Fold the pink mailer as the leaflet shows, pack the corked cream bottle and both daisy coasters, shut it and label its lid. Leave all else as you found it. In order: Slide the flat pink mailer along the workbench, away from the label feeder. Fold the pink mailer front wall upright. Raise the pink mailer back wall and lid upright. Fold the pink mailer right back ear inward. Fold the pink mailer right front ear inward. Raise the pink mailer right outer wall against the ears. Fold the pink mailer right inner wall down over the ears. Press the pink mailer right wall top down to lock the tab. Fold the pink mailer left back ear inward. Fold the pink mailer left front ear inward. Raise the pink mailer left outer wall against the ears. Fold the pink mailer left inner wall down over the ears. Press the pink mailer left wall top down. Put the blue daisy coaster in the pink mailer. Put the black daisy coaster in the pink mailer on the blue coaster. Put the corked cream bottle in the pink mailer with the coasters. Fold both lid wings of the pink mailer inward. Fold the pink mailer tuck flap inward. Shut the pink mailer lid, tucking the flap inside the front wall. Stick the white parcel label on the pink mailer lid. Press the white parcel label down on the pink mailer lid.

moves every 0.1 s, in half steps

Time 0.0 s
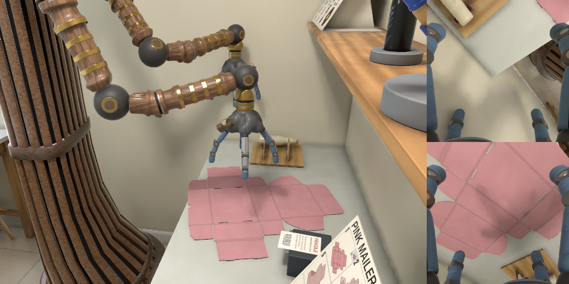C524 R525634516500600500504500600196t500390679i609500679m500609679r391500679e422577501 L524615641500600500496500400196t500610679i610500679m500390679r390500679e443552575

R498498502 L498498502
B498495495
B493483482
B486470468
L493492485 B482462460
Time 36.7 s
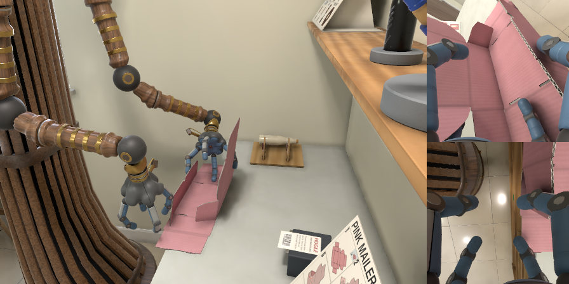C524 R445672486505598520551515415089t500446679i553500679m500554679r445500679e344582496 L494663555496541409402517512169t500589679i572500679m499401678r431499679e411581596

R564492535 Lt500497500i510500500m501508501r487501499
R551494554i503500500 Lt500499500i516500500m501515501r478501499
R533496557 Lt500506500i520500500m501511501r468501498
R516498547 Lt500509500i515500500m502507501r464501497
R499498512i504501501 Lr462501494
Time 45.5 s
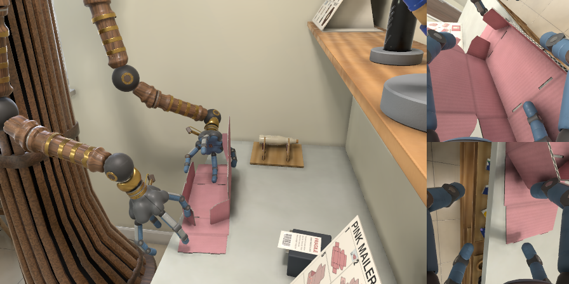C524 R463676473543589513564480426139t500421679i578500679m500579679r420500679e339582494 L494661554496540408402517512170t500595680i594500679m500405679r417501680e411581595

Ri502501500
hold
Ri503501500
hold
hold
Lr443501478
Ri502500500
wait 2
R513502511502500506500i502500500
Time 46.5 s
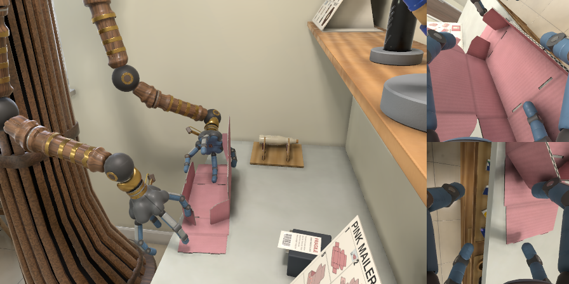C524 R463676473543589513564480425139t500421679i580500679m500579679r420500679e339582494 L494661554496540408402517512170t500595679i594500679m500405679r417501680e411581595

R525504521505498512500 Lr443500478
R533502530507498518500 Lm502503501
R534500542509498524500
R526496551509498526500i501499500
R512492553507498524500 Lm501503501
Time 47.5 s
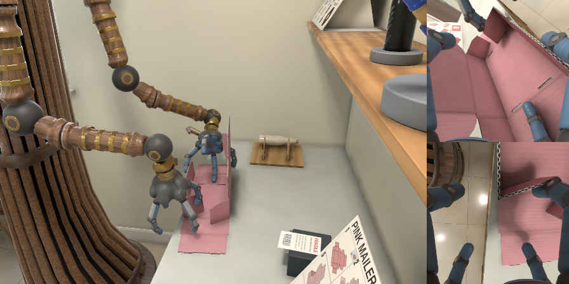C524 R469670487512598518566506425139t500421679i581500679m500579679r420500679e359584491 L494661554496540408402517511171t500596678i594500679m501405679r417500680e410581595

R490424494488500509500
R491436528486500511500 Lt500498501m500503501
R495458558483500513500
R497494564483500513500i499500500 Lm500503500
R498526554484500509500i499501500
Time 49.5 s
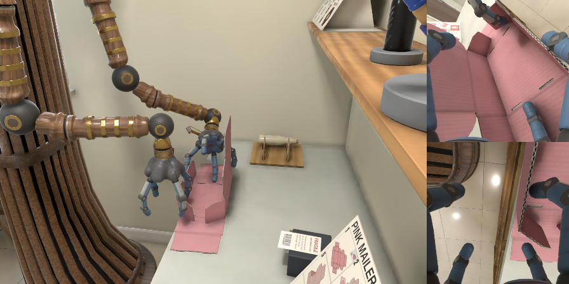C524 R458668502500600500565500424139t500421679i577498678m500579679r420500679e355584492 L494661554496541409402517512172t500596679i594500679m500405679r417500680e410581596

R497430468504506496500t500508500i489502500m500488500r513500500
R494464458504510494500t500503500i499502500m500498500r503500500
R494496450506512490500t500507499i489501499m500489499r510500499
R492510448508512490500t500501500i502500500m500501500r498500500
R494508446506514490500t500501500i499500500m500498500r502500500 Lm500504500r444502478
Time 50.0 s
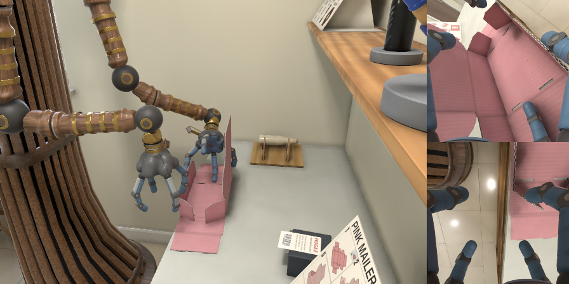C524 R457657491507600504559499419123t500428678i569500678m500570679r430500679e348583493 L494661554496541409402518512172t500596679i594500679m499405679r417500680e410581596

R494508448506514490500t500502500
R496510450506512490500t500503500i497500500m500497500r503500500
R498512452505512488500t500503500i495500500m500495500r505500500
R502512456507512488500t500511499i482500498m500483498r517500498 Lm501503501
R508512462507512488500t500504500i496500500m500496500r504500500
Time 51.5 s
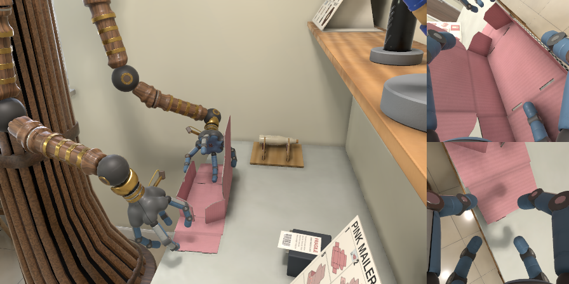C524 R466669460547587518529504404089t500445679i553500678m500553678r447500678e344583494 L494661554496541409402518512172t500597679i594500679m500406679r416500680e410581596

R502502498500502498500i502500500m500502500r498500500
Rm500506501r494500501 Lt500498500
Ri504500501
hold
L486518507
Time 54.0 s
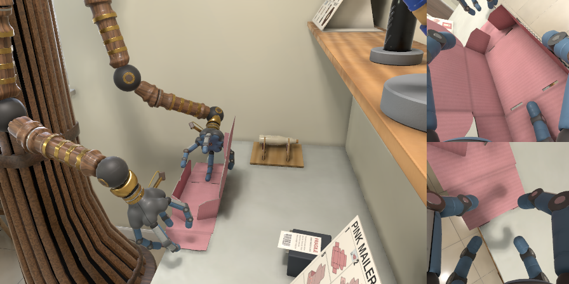C524 R467669460547586517528504404090t500446679i555500679m500555679r446500679e344583495 L492660555488543410401500513169t500597679i594500679m503409680r413507679e412580595

Lm496499500r447514477
Lm497499500r447513478
Lr447511478
Lt500496501m499500500r447510478
Lr447509478
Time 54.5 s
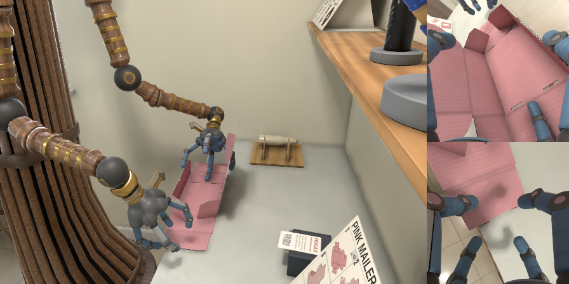C524 R467669460547586517528504404090t500446679i555500679m500555679r446500679e344583495 L492660555488543411401500513172t500598679i594500679m499406679r413508679e413580594

Lm499501500r447508479
L482524501500496510500t500496501
L482524497504496508500r447507479
L480526495508496506500t500495501m500502500r447506479
L480526493510496504500r448505479e472506505
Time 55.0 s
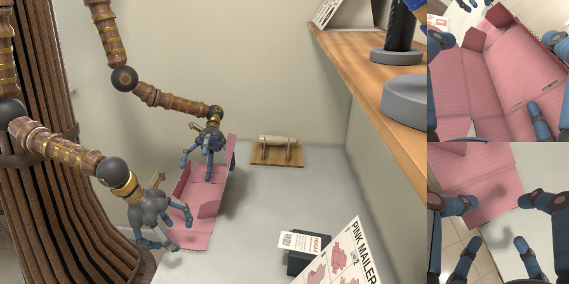C524 R467669460547586517528504404090t500446679i555500679m500555679r446500679e344583495 L492661554489548413401500513174t500597679i594500679m498404679r413506679e408581596

L482526495510496504500m501503500r448505479
L486526497506496504500r448505479
Lt500495500m502503500r448504479
L488522505498496506500m502504501r447503480
hold
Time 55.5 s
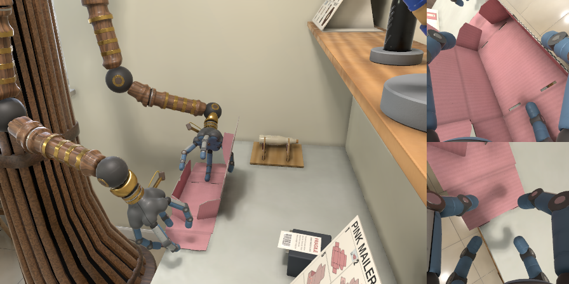C524 R467669460547586517528504404090t500446679i555500679m500555679r446500679e344583495 L491662552490555417401500512173t500596678i594500679m499404678r413503679e403582598

Lt500495501r447503479
hold
L488520509492498502500m501505501r447503479
L484520511488498499500r447503480
L483520515484498495500t500496501r447502480
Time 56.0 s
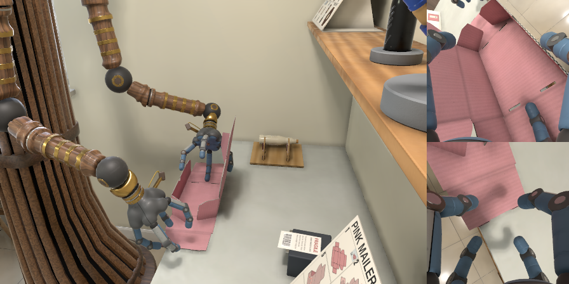C524 R467669460547586517528504404090t500446679i555500679m500555679r446500679e344583494 L490661553491553416401503512169t500594679i594500679m500406679r413502679e402583599

L481520517482498491500
L481520515482498493500t500499501r447501480
L483520513484498495500
hold
L490522506t500500499m501502501
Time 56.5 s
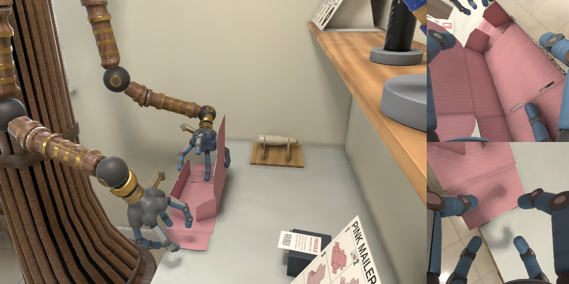C524 R466669460548586517528504404090t500446679i555500679m500555679r446500679e344583494 L488661555495546411401512512168t500594680i594500679m500406679r413501679e399583604

Lr447501480
Lt500501500
Lt500501500
R500502502
R502512504500498500500
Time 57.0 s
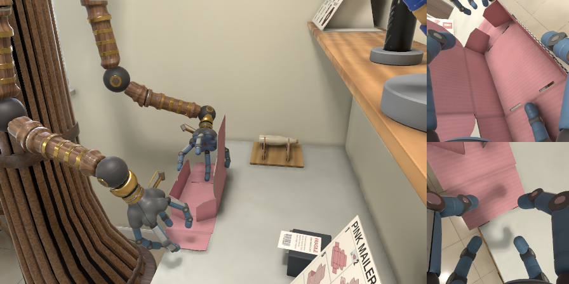C524 R466669460548586517528504404090t500446679i555500679m500555679r446500679e344583494 L488661555495546411401512511171t500596679i594500679m500405679r413501679e399583604

R504526506500494500500 Lr447501480
R506538506500490500500 L492522504494500502500
R506542510500490500500 Lm501502500
R507526522500494500500 Lr447500480
R505508532
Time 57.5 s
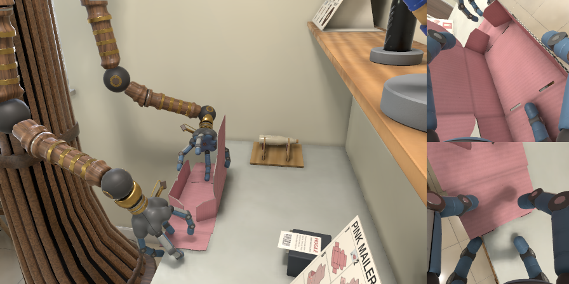C524 R468677462546586521535504406090t500446679i555500679m500555679r446500679e348583493 L488661555495546411401512512172t500597679i594500679m500405679r414501679e399583604

R506502538
R508498538498500504500
R513488523499504520500 Lm500502500
R522482507498508536500 Lt500498501r447500480
R528484501498506546500 Lm500503500
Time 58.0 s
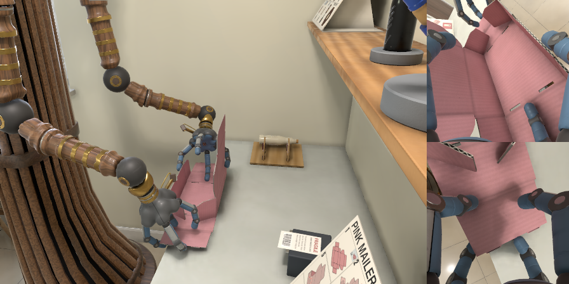C524 R470676470534592519531507405090t500446679i555500679m500555679r444500679e353584492 L488661555495545411401512512172t500597679i594500679m500405679r414500679e399583604

R530490501502500548500
R530496505504488542500 Lt500498500
R529500511505476532500r503501500
R517496519505466512500
R505490524506462494500 Lt500498500r447499480
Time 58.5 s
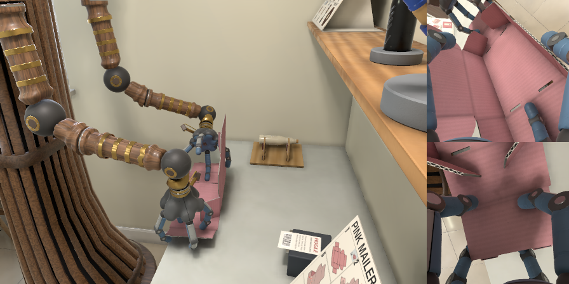C524 R476675472502597523542520411090t500446679i555500679m500555679r442500679e378583486 L488661555495546411401511511172t500596679i594500679m500405678r414501679e399583604

R497492520505466488500r505500499
R499494516504474490500 Lm501504501
R502496510504486494500r506500499 Lr447499480
R502500506502494498500m502498500 Lm501505502
Rm503497500r504500500
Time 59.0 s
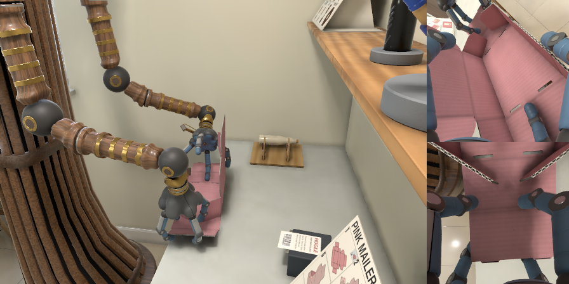C524 R476674475505596527559519422092t500446679i555500679m498557679r446500679e376583487 L488661555496546411401512511172t500595679i594500679m500404678r414500679e399583604

Rm503496500 Lm501505502
R504500506502498500500 Lm501505501
R521502519508492500500m504495500 Lm501506501
R538506536514486499500m504495500 Lt500499500
R532506551510488500500m504495500r501501500
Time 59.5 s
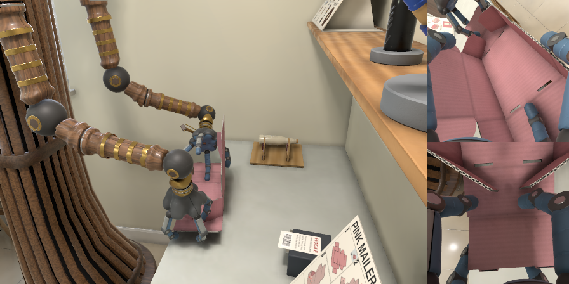C524 R478674478504595531562522424091t500446679i555500679m498556679r447500679e381583485 L488661555496546411401512511172t500595679i594500679m500404679r414500679e399583604

R517500559502494500500m503496500 Lr447498480
R507482560492496500500
R505464558486498501500m502498500r503498500
R504454554488500501500 Lm501504500
R502452550492500500500m502498499r503497499
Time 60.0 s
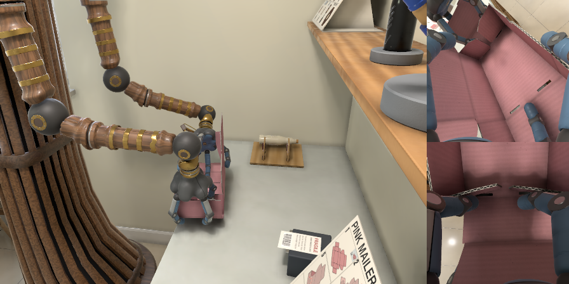C524 R482670491502596526564519426088t500446679i554501679m501554679r445502679e379583488 L488661556496546411401511511170t500596679i594500679m500406679r414500679e399583605

R504452550500500500500t500498501r502497500
R504458552508500500500m500499499
R505468556514500499500r502498500
R504472550518500499500t500501500i499500500m499498500r503499499 Lm501503501
R502458500518500499500m499499500
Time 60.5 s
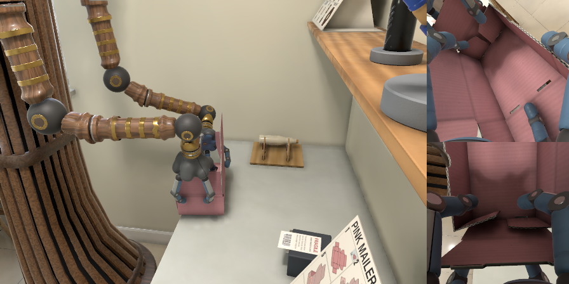C524 R483658507503594533565523427088t500445679i554500679m501553678r445500679e378583489 L488661556495546411401511511170t500596679i594500679m500406679r414500679e399583604

R499444444518500499500t500504499i497500500m499498500r502500499
R498446414518500499500i496500499m499497499r505500499
R496456406518500499500t500506498i492500498m499493498r509500498
R494472408516500499500t500506499i491500498m500491498r510500498 Lt500499501m501503501
R492486412514500499500t500506499i491500498m500491498r509500498
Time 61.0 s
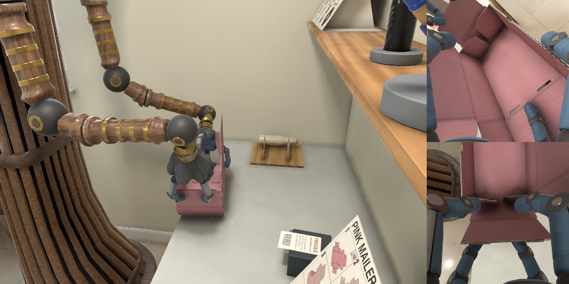C524 R483645486505588548565533432075t500452678i547500677m500546677r454500677e381583485 L488661556495546411401511511171t500596679i594500679m500406679r414500679e399583604

R492496418512500499500t500506499i492500498m500492498r508500498
R493506426512500499500t500507498i492500498m500492498r509500498 Lm500502500
R495516432510500502500t500500502i501500503m500502503r499500503
R495524438508500502500t500500502i501500503m500502503r498500503
R496538454506500500500t500500502i501500503m500502503r498500503
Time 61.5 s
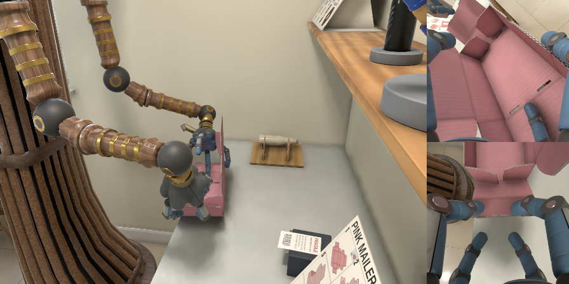C524 R481647466505582558565541436065t500457678i541500678m500541678r459500678e389580478 L488661555495546412401511511171t500596679i594500679m500405679r414500679e399583604

R497554470506500500500t500504501i496500501m500497501r503500501 Lm500502500
R499568486508500500500t500504500i496500500r504500500 Lt500498500
R500578500510500500500t500505500i495500500m500496500r505500500
R501582514510500498500t500504500i496500500m500496500r504500500
R503576528512502497500t500506498i488500496m500489496r511500496
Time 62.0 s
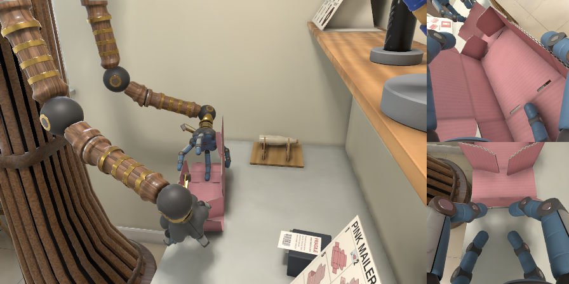C524 R481666462505575566566547442053t500465677i536500679m500537679r463500679e397577472 L488661555495547412401511511171t500596679i594500679m500405679r413499679e399583605

R503554556518502499500t500514494i475500488m500476489r524500488 Lt500499499
R506520576522502497500t500516493i475500488m500476488r525500488
R506500580520500497500t500513494m500482491
R504490578516500497500t500489506i518500509m500517509r481500510 Lm501506501
R505476568510500498500i525501511m501525512r473498512 Lt500499501
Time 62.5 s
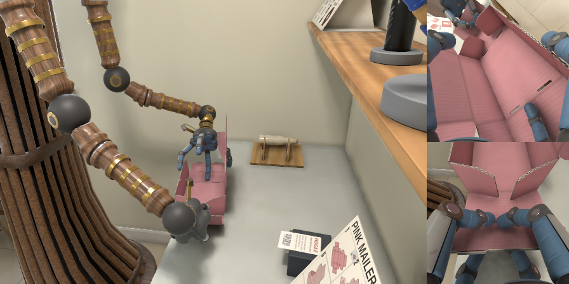C524 R482672479506562578567555450015t500481671i513498668m498515668r486503669e401576473 L488661556496546411401511511178t500596678i594500679m499399677r414500679e399583605

R503464562i526502511m502527512r471497512 Lm502513503
R501458566500500502500i510500503m505525510r473491511 Lt500498501m503517503r447496480
R501460572494500502500i501500500m512524509r475487510 Lm505520504
R502472580482498503500m513526510r473486511 Lt500496501m503513502
R500488584472498505500m509526510r471487511 Lm503509502r449499480
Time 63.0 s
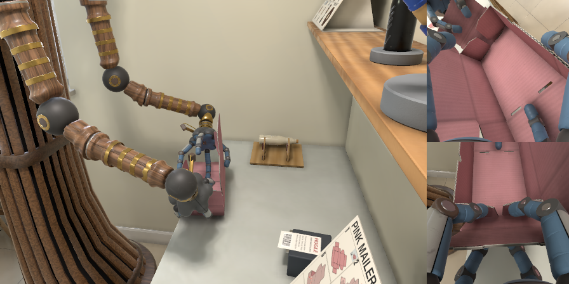C524 R484658493507568573567551446046t500465679i536500679m497530676r475504674e388581482 L488660556496548412401512511169t500596679i594500679m500408679r412499679e398583605

R497504572472500505500m508520507r468489511
R498508550478500503500i499500500m499493498r472495508 Lt500497501m502506502
R501498524488500501500m498486495r492495501 Lt500497500m502505501r448500480
Rm498483495r501497500 Lm501504501
Rm499482494r508499498 Lm501503500
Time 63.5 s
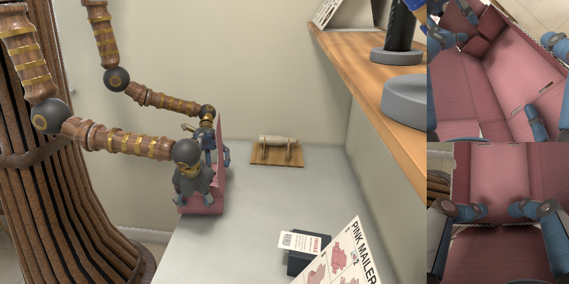C524 R484659504505581559565542437062t500465679i535500679m500547682r443495685e382583487 L488661556496547412401512511166t500595679i594500679m501409680r412499679e398583605

Rm500483494r512500497 Lm501502500
Rm502484494r515501496 Lm501501500
R500500500m503485495r516502496 Lm500501500
R501508486512496499500m504487496r516502496 Lt500499501m501500500r449500480
R501518470524496497500m504489496r514503496 Lm500499500
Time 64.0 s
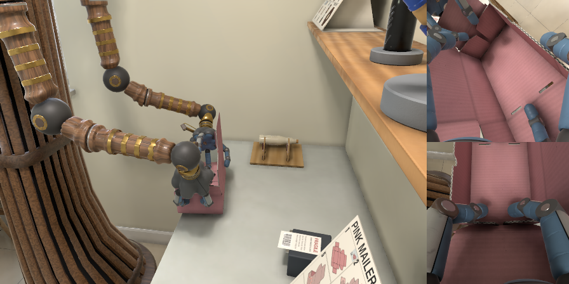C524 R484660503505580560566543438050t500465679i535500679m498534678r457496681e383582486 L488660556496547412401512511167t500595679i594500679m501409679r412499679e398583605

R498526456532496497500m503492497r510503497 L490522494r449501480
R498530448536496498500m502496498r502503499 Lt500499500m500499500
R499520436532498499500m501499500r498502500 Lr449501480
R498504414520500499500t500506498m502501501r497501501 Lt500499500
R497488398t500506498m502503502 Lm499501500
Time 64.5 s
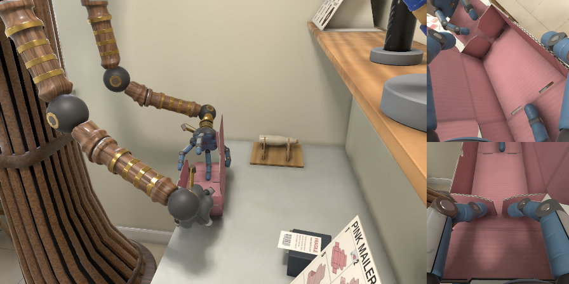C524 R484665490505558581568558454045t500463680i535500679m500527676r466500678e400577475 L488660556496547412401512511171t500596679i594500679m501406679r412499678e398583605

R499476398496498500500t500501499m500505502 Lm499501500
R497466402486498501500m499506502 Lr449501480
R496462404476498501500t500499500m499506502
R496468416472498503500
R497482436470500503500
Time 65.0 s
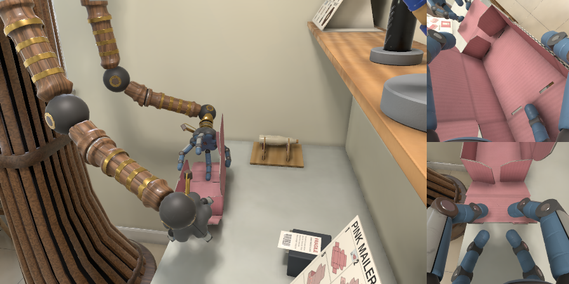C524 R483657460505567574568552448050t500465679i535500679m500534679r465500679e402575468 L488660556496547412401512512172t500596679i594500679m500405679r411499678e398583605

R498492458476500503500
Lt500498500
R500500498 Lr449502480
hold
hold
